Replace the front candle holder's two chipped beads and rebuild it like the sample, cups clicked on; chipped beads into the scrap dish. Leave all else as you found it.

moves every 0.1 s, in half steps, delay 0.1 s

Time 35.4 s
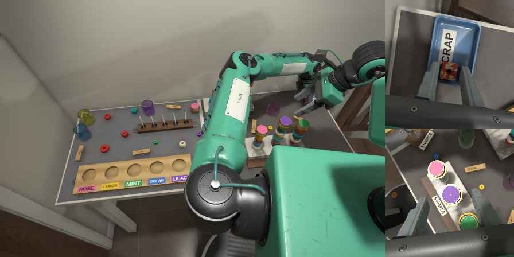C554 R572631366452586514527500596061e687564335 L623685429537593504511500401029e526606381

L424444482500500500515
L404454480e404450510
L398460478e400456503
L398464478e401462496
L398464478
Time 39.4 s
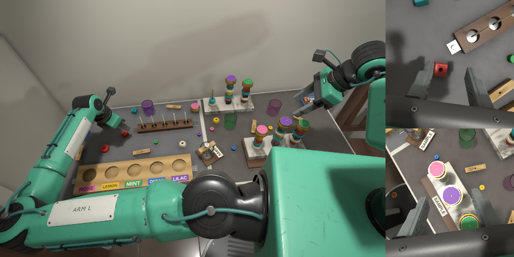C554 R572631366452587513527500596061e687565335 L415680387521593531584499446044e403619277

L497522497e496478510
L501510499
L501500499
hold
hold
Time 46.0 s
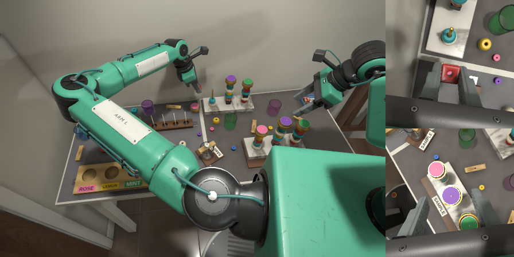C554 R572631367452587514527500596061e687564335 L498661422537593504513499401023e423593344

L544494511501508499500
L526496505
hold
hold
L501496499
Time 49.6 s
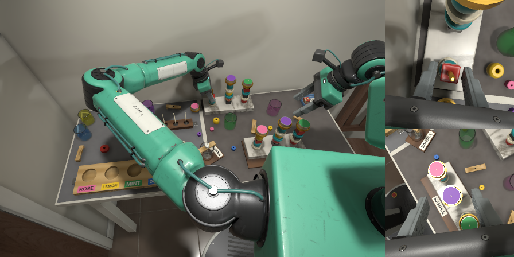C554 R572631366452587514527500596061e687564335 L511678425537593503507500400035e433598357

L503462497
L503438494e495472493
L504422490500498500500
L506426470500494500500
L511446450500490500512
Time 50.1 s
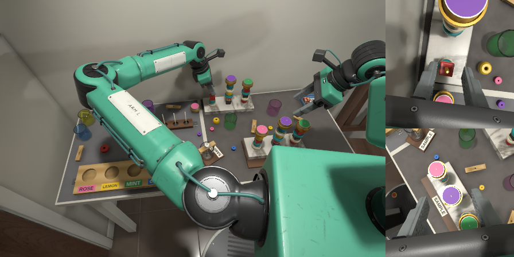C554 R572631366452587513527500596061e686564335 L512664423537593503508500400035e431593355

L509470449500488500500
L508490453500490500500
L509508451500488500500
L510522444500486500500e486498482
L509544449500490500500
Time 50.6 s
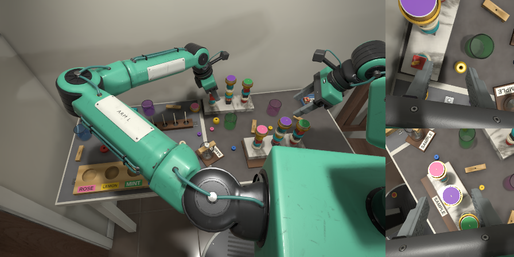C554 R572631366452587513527500596061e687564335 L514661410537593508520501402047e425591347

L509564457500492500500
L505570474
L501560490
L500542497
L501524499
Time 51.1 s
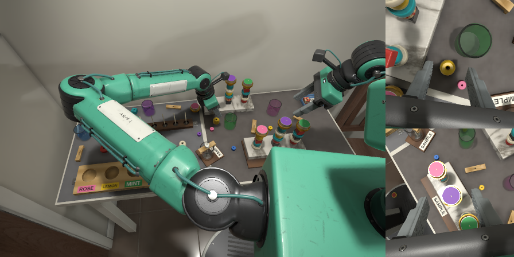C554 R572631367452587514527500596061e687565335 L515677403536593510525500403047e424595346

hold
hold
L501498499
hold
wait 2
L501514496
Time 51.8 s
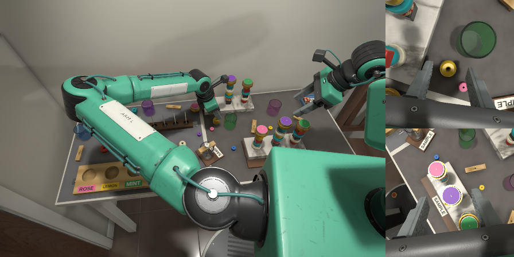C554 R572631366452587514527500596061e687565335 L515680403536593510525500403047e424596347

L501534496
L501550499e512512516
L501556499e515512519
L501544499
L501526496
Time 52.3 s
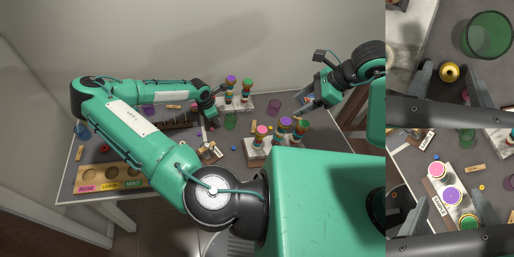C554 R572631366452587513527500596061e686564335 L515691403536593509525500403047e426599350

L503508497500500500500
hold
L501498499
L499498499500500500469
hold
L501498499
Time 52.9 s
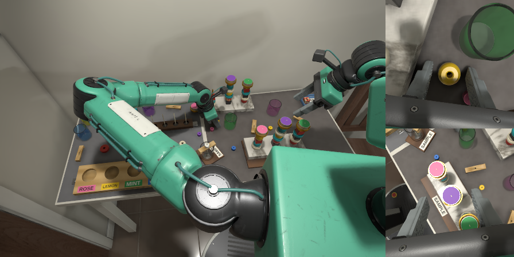C554 R572631366452587514527500596061e686564335 L515694403536593509525500403047e427601351

hold
hold
hold
hold
hold
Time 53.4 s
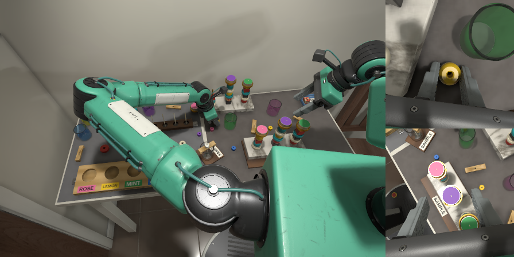C554 R572631366452587514527500596061e686564335 L515694403536593509525500403028e427601351

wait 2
L501480499
L501458499
L501434499
L499416501
L494412516e494470489
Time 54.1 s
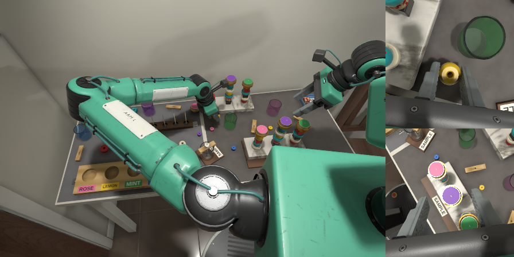C554 R572631366452587513527500596061e686564335 L515683403536593509525500403028e425598348

L487418532e498472496
L477428555e506478503
L471442571
L472456566
L477466555
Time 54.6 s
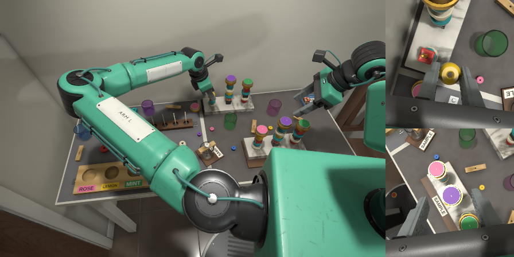C554 R572631367452587514527500596061e687565335 L509664417537593509524500403028e425592347

L485482535
L492490520
hold
hold
hold
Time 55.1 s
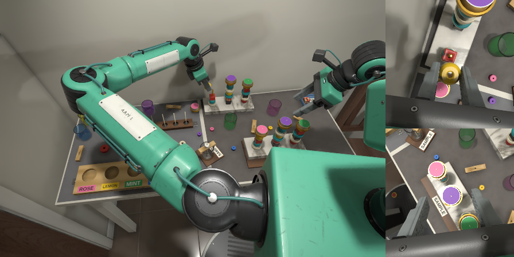C554 R572631366452587514527500596061e687565335 L506660424536593509524500403028e427591349

L501498499
L503498500
L516500501
L527502503
L527508503
L523514502
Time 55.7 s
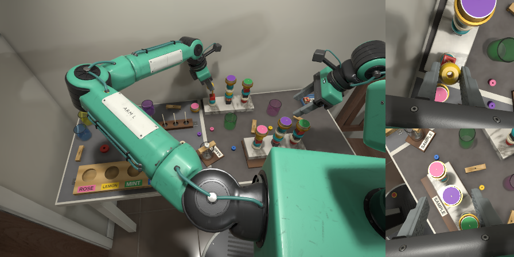C554 R572631366452587514527500596061e687565335 L510661425536593509524500403028e429591351

L513518501
L504522498e509502511
L500532497
L500538497
L501532499
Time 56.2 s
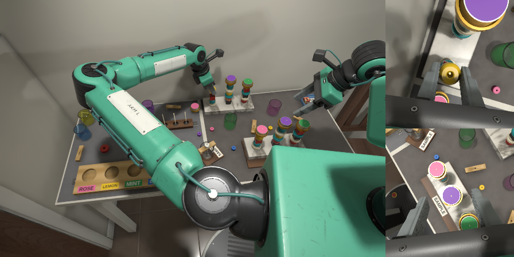C554 R572631366452587513527500596061e686564335 L511669425536593509525500403028e431592354

L501518499
L503506497
L501500496501500501513
hold
hold
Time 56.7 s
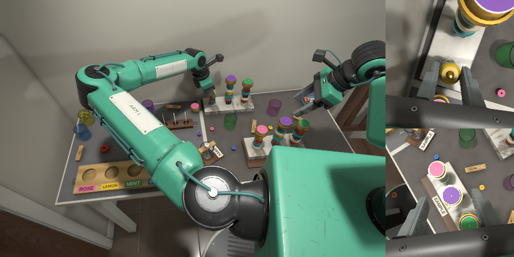C554 R572631366452587514527500596061e686564335 L511673425536593509524500403040e431594355

hold
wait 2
L500482497
L494470497
L478480494501500496500
L461500492501500490522
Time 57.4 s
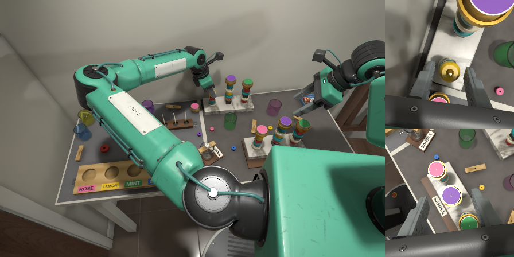C554 R572631366452587513527500596061e686564335 L511670425536593509525500403041e431594354

L446530488502500489500
L437552486504500487500
L443552488502500489500e473526467
L456538492502500491500
L470524494503500494500
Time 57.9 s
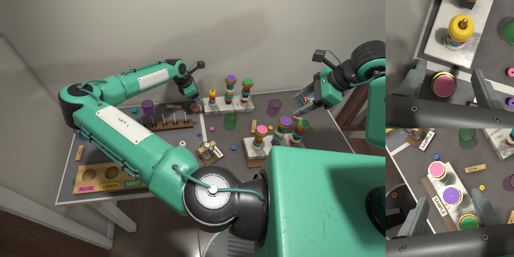C554 R572631366452587514527500596061e687564335 L496679422546588511524500403063e422600344

L481516494
L493504496501500499500
L500500497
hold
hold
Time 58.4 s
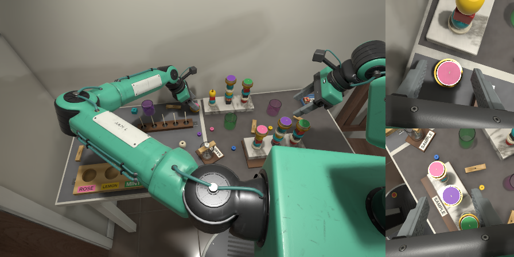C554 R572631366452587514527500596061e687564335 L492683422549587512524500403063e419603341

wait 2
L503510497
L503522497
L501532499
L501536499
L501530496
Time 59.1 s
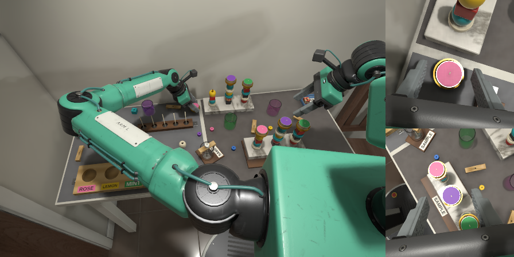C554 R572631366452587514527500596061e687564335 L492688422548587512524500403063e420604342

L501518496
L501506499
L501500499
hold
L500498497500500500470
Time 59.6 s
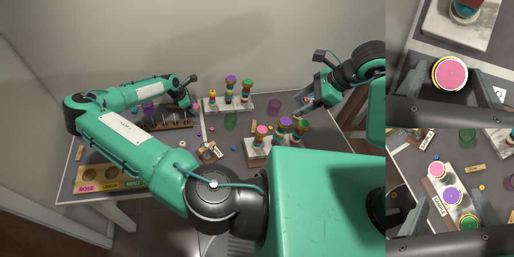C554 R572631366452587514527500596061e687564335 L492693422548587512524500403063e421606343

hold
hold
hold
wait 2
L504480498
L510460498
